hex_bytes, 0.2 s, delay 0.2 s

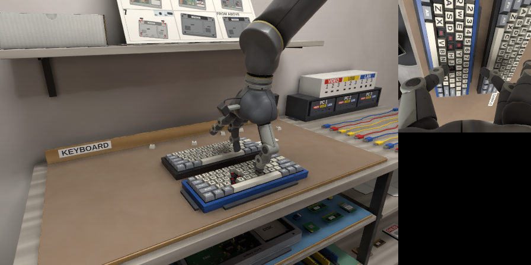R 119 277 590, -6 99 12, -46 -13 88, 70, tips 0 -48 175, 30 124 157, 0 46 176, -30 122 159. Base. Camera 352, -1 35 94, 100 2 0

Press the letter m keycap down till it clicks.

8037EA89A8008008008A3800800800800800800800800800800800800800800800
